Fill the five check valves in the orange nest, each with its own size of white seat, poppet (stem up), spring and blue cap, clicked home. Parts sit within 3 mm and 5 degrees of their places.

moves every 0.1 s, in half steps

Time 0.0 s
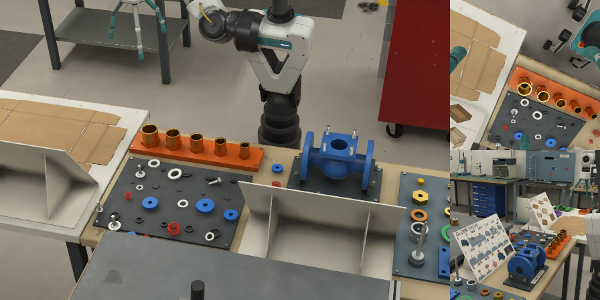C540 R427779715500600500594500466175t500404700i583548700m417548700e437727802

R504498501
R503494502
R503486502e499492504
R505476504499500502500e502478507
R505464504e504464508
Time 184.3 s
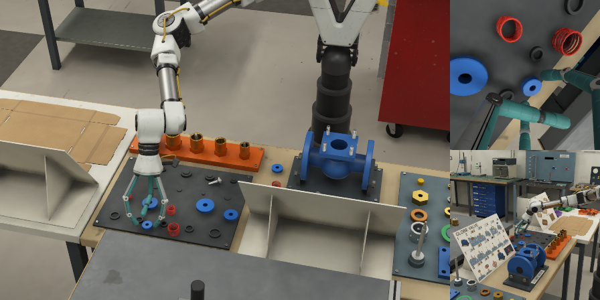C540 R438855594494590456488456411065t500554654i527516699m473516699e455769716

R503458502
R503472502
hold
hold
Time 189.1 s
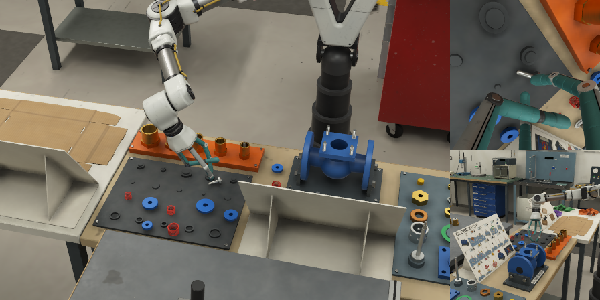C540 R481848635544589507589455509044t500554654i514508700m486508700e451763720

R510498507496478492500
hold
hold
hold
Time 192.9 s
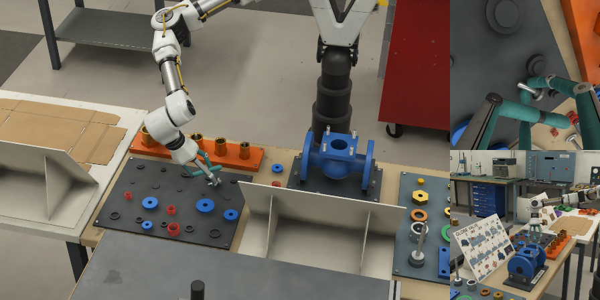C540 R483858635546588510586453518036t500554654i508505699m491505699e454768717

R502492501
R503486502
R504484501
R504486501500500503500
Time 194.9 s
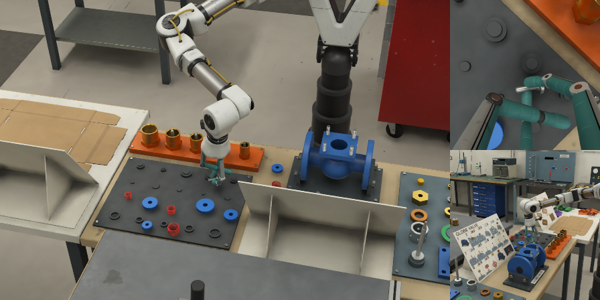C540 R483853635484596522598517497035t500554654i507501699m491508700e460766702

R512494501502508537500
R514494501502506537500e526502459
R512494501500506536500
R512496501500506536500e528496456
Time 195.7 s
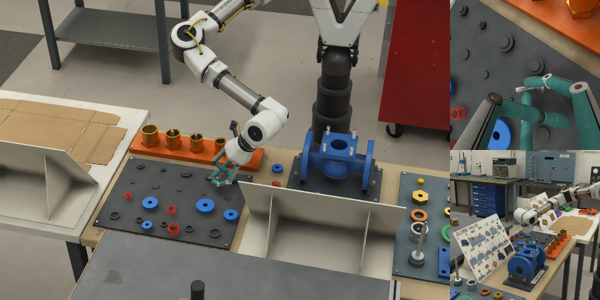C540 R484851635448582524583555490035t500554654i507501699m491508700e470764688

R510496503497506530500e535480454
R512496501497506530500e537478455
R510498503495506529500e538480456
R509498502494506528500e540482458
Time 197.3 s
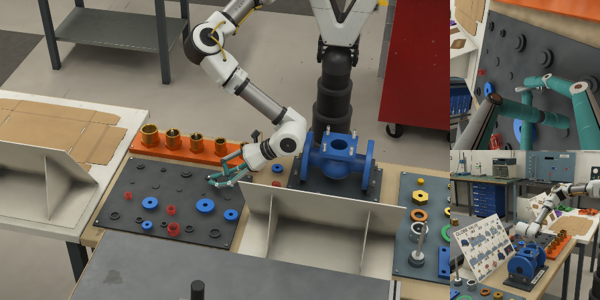C540 R483850632420559509552576462035t500554654i507501699m491508700e481758675

R495504494469500511500
R496506495471500511500
R497504498480500507500
R501500498
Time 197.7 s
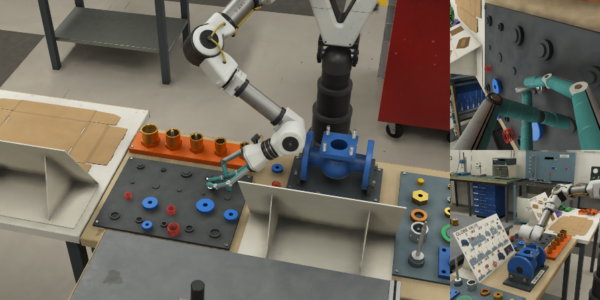C540 R482851631418556502549573452035t500554654i507501699m491508700e481760676

hold
hold
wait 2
R502502501
R502506501
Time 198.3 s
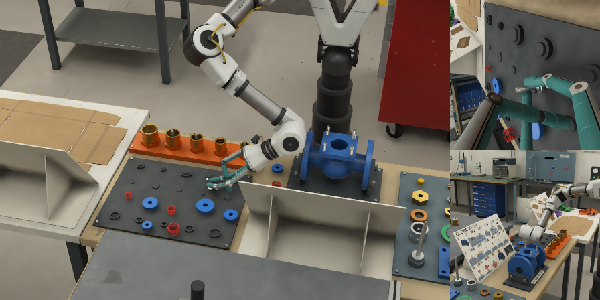C540 R482852631417556502549573452035t500554654i507501699m491509700e481760676

R503510502
R503510502
hold
hold
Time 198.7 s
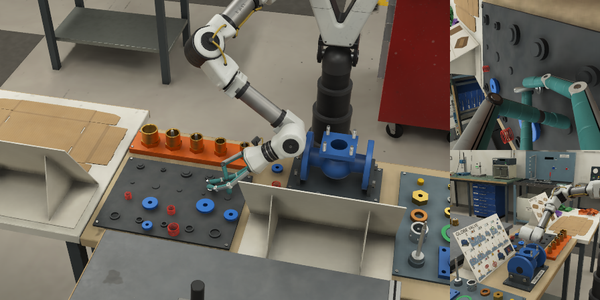C540 R482853631417556501549573452035t500554654i505500698m491508700e481761676

hold
hold
Ri508505499m490506500
Ri507504498m491505499
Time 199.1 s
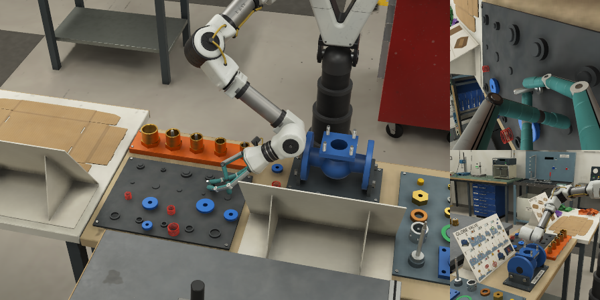C540 R482853631417556502549573452040t500554654i508502697m487511700e481761676

Ri507504498m490505499
Ri511506501m497501500
Ri507505503m501498501
Ri503504503m503497501
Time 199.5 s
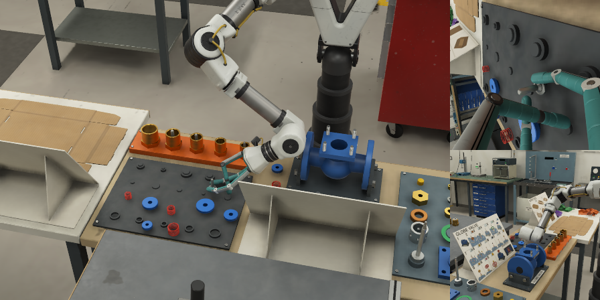C540 R482853631417556502549573452050t500554654i518507698m482513700e481761676

Ri501504503
Ri500505503
Ri499505502
hold
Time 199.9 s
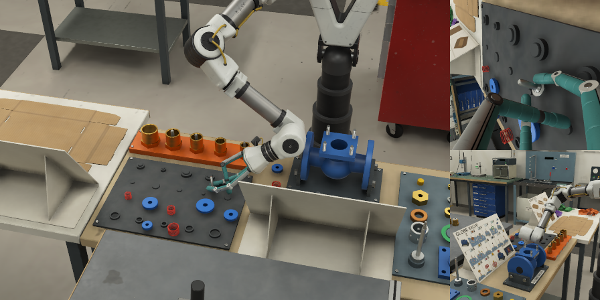C540 R482853631417556502549573452049t500554654i516511701m484511700e481761676

Ri499500499
Ri500497497
R502498501i502496497
Ri502497498
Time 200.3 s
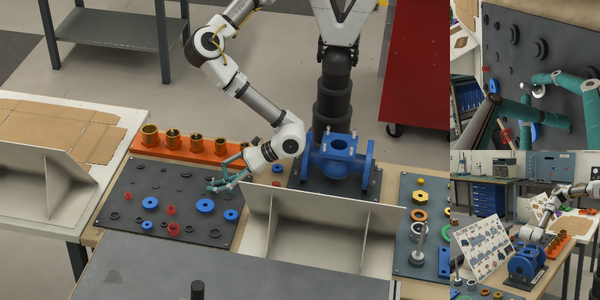C540 R482853631417556502549573452048t500554654i516507698m484511700e481761676

Ri503499500
Ri503501502
Ri502503503
Ri501505504
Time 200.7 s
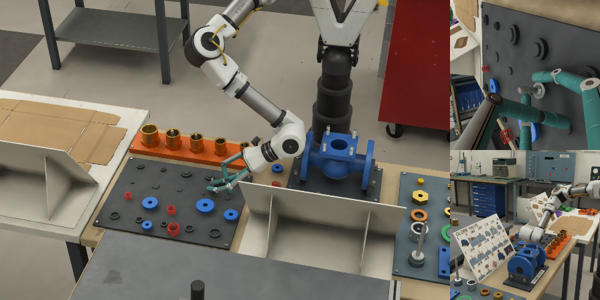C540 R482853631418557502549573452050t500554654i519508700m484511700e481761676

Ri499506503
Ri497504500
Ri496501497
Ri500500497
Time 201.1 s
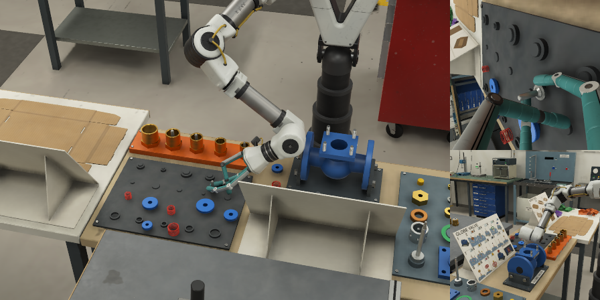C540 R482854631417556502549573452048t500554654i515511700m484511700e481761676

Ri504497497
R503494502i506495497
R502490504i508494499
R502488504i507497502
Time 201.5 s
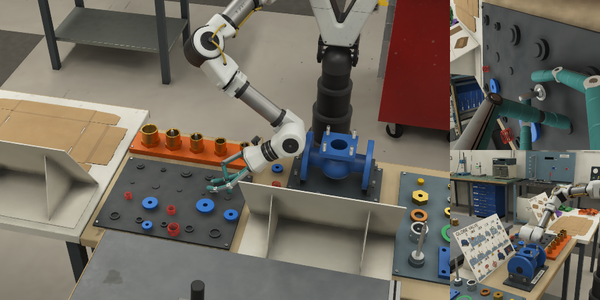C540 R482853631418557502549573452051t500554654i521504697m484511700e481761676

R502486504i501501503m500499500
R503482502i496504502
R503476502i495504501m499499500
R503470502i496503500
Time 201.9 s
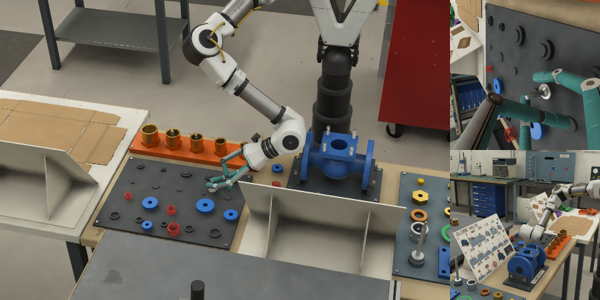C540 R482850632417556501549573452050t500554654i519509700m483510700e480759676

R503462502
R502456501
R502458501e493476500
R502472501
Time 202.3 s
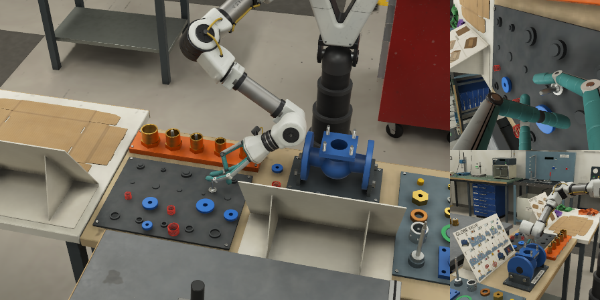C540 R482843632417556501549573452049t500554654i517510699m483510700e478756677

hold
hold
hold
R502494501500500490500
R500492500499500479500
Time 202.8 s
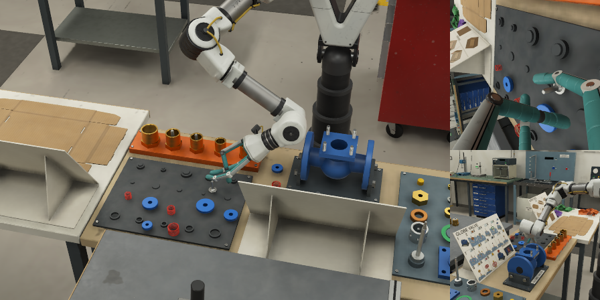C540 R482843632418557502550572452049t500554654i517510699m483510700e478754677

R497490500498500470500
R496490499497500468500
R496490499498500466500
R497490498500500464500
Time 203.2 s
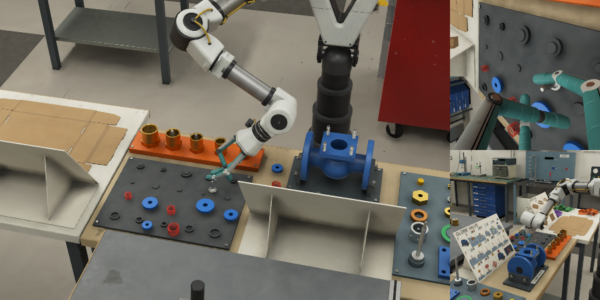C540 R482842631430572501562561451049t500554654i517510699m483510700e470750684

R497490498501500463500
R495488496499498462500
R495488496499498462500
R494488498498500463500e461480554
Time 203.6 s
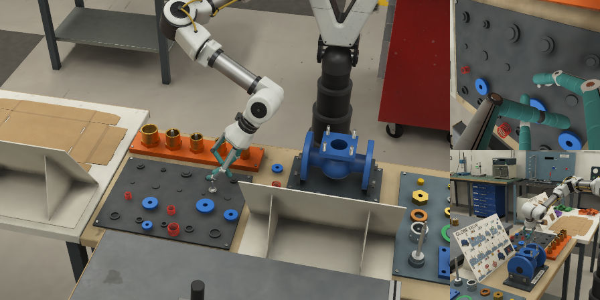C540 R483842630449586501575545452049t500554654i517510699m483510700e462747693

R494488495498500463500
R494490495498500463500
R494492495499500462500
R492492497500500464500
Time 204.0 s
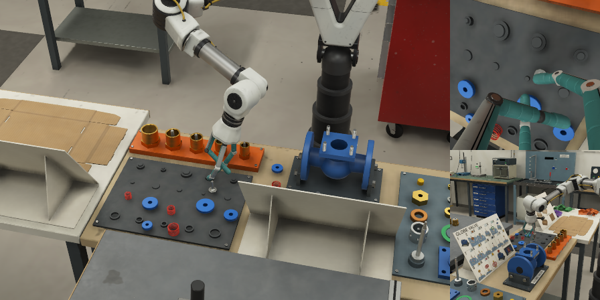C540 R482841629473596501584524452049t500554654i517510699m483510700e455744704

R495490496500500464500
R494492498498500466500
R496492499498500466500
R496494499498500470500
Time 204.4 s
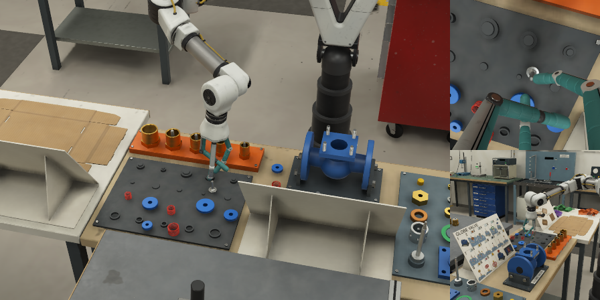C540 R482841629491600500587508452049t500554654i517510699m483510700e452744709

R498496499499498479500
hold
R502498501500500497500
R503496502
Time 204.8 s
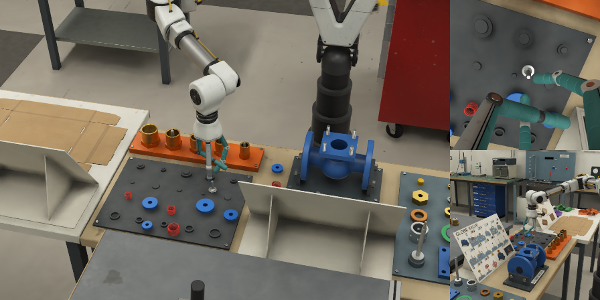C540 R483840628500600500588500452049t500554654i517510699m483510700e451744712

hold
Rt500472527i494497500m505497499
Rt500440541i499500500m501500499
Rt500436534i506503500m495503499
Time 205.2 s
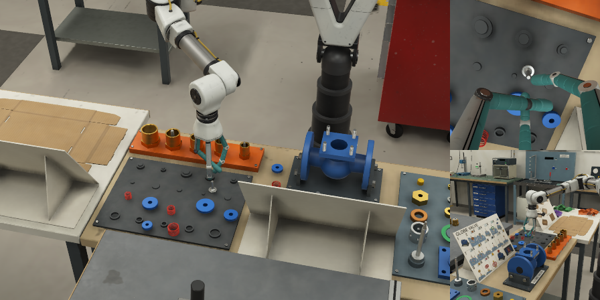C540 R483840628500600500588500452023t500521684i514508699m486509699e451744712

Rt500455515i512507500m488507500
Rt500469505i514508500m486508500
Rt500476502i515508500m485508500
Rt500479500i515509500m485508500
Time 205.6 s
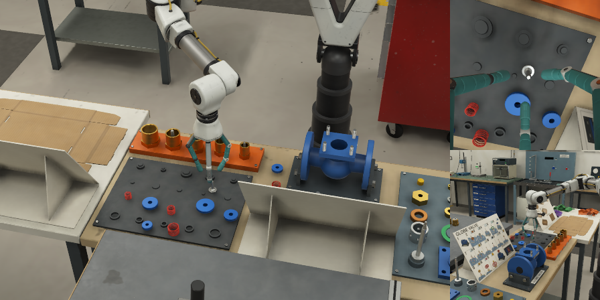C540 R483840628500600500588500452064t500461700i533519700m467519699e451744712

Rt500482500i515509500m485508500
Rt500484500i515509500m485509500
Rt500484500i514508500m485509500
Rt500484500i514508500m486509500
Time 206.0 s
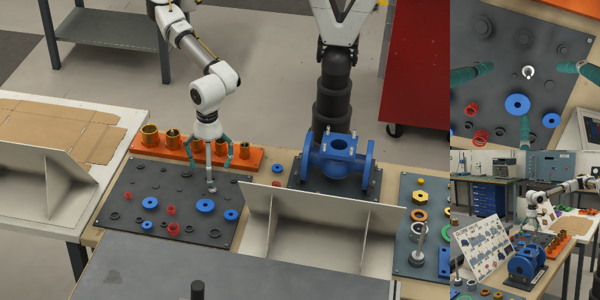C540 R483840628500600500588500452104t500441700i551529700m449529699e451744712

Rt500497500i499499500m502499500
R502506501t500512500i490494500m510494500
R503518502t500512500i490494500
R503520502t500511500i491495500m509494500
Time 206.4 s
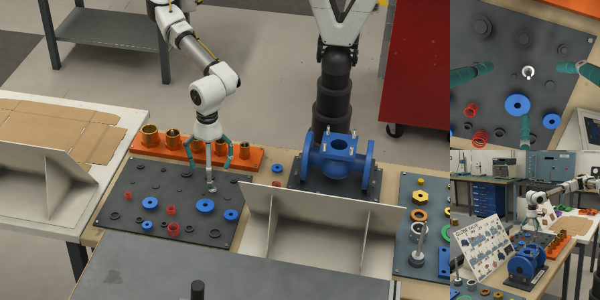C540 R483842628500600500588500452095t500445700i547527700m453527699e451744712

Rt500511500i490494500m510494500
Rt500512500i490494500m510494500
Rt500512500i490494500m510494500
Rt500512500i489494500m510494500
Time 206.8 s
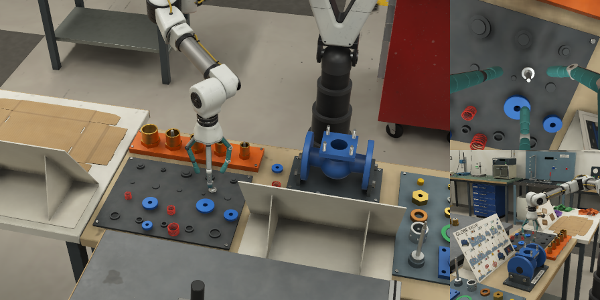C540 R483843628500600500588500452063t500462700i533519700m467519700e451745711

Rt500512500i489494500m511494500
Rt500512500i489494500m511494500
Rt500513500i489494500m511494500
Rt500512500i490494500m510494500
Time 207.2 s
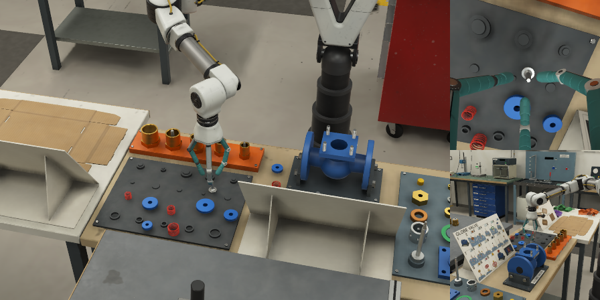C540 R483843628500600500588500452034t500477700i520512700m480512700e451745711

Rt500507498i491495497m508495497
R502498501t500502500i498499500m501499500
R502500501t500505499i494497499m505497499
R503502502t500515495i483490493m517491494
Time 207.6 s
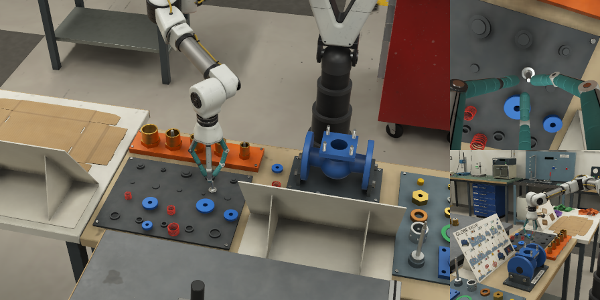C540 R483844628500600500588500452017t500485699i513507699m486508699e451745711

R504502501t500502500i498498500m502499500
R504502501t500493503i508504503m493504503
R504502501t500492503
hold
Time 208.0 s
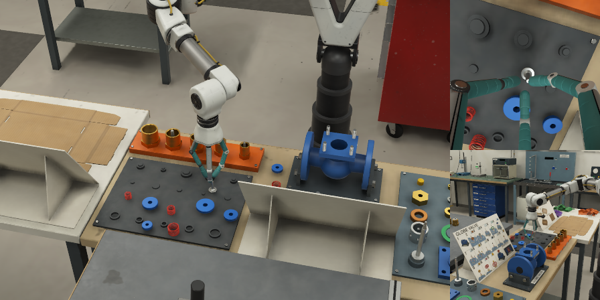C540 R483845628500600500588500452017t500485700i513507699m487507699e451746711

R503502502
hold
R503502500
R503502500
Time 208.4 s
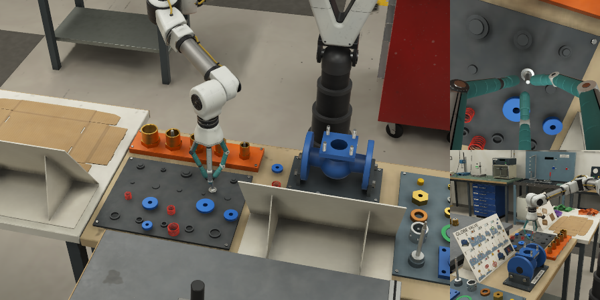C540 R483845628500600500588500452018t500484700i514507699m486508699e451746711

R504502501
R503502502
R503502502
R503504502
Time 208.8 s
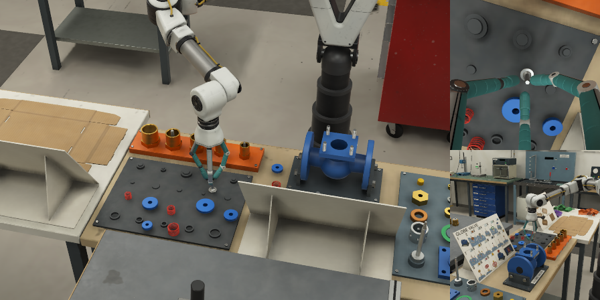C540 R483846628500600500588500452018t500484700i514507699m486508699e451746711

R504506501e502498494
R504512501
R504520501
R502522501
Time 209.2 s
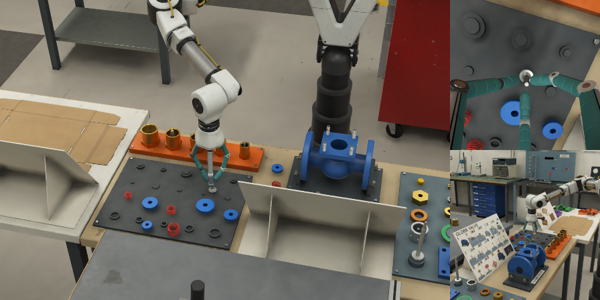C540 R484849628500600500588500452018t500484700i514507699m486508699e452747710

R502518501
R502510501
hold
hold
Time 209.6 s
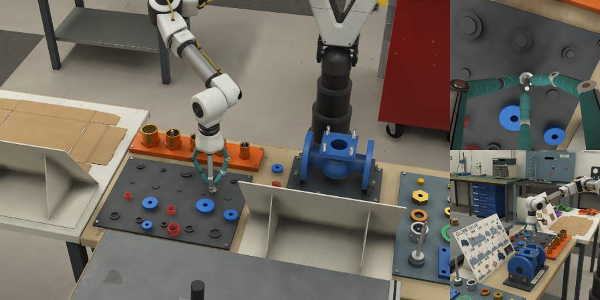C540 R483851628500600500588500452018t500484700i514507699m486508699e452748710

hold
Rt500504500i497499500m503499500
Rt500506500i496498500m504498500
Rt500506500i496498500m504498500
Rt500501500i499499500m501499500
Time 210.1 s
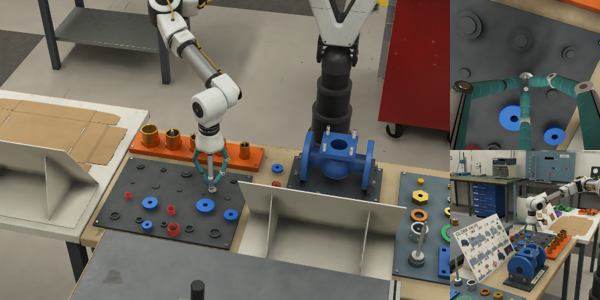C540 R484851628500600500588500452009t500490700i510506700m490506699e452748710

Rt500505498i493496498m507496498
Rt500510496i488493495m512493495
Rt500506498i492496497m507496497
R503490502t500506498i492495497m508495497
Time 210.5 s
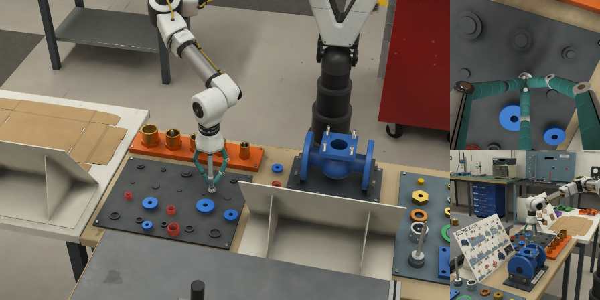C540 R483851628500600500588500452004t500492699i508505699m492505699e452748710

R504482505t500507498i491495497
R506468512m509495497
R506460528i490495496m509495496
R511454554i490494496
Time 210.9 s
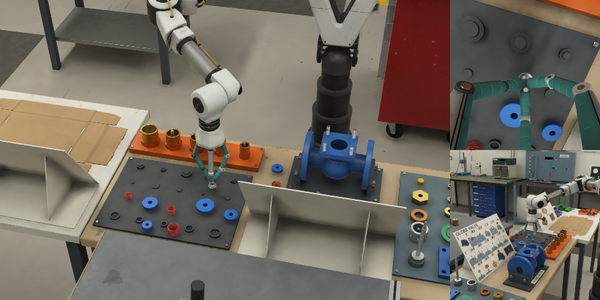C540 R484847630500600500588500452004t500493699i508505699m492505699e451746712

R516452581501500498500m509494496
R518450605
R521450617504500498500e472476599
R521452620
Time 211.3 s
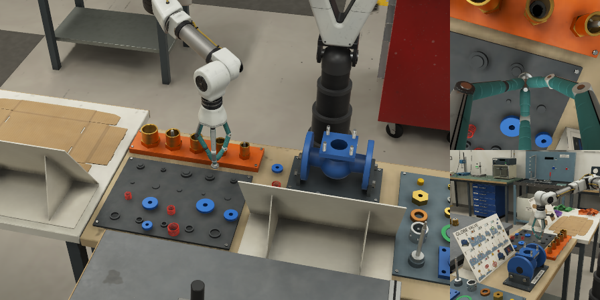C540 R486839646501600500588499452004t500492699i508505699m492505699e446743726

R522456613504500498500m510494496
R520466599504500498500t500508497i489493495m511494496
R516476581
R513492558504500498500i489494495
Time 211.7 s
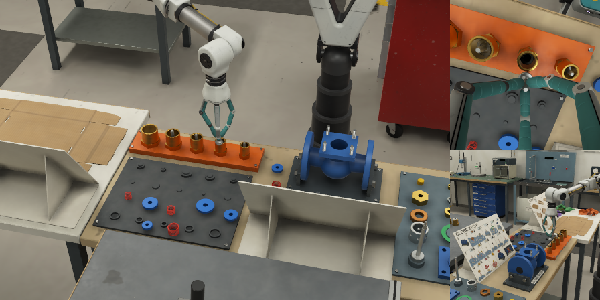C540 R489833665501600501588499452004t500493699i508504699m492505699e443741741

R509502537
R505504519i488494495
R504500508i488493495m511493495
hold
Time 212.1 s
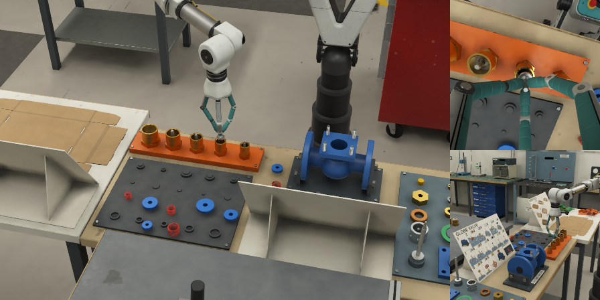C540 R490833670502600502588499452004t500493699i508505699m492505699e443741745

hold
R502498501
R500504500
R500510500
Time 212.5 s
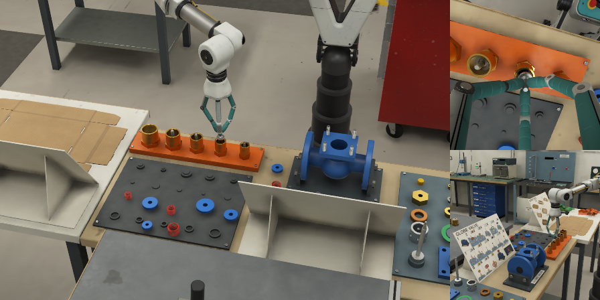C540 R490834670502600503588499452004t500493699i508504699m492504699e443741745

R500518500
R502522501
R502526501
R502528501
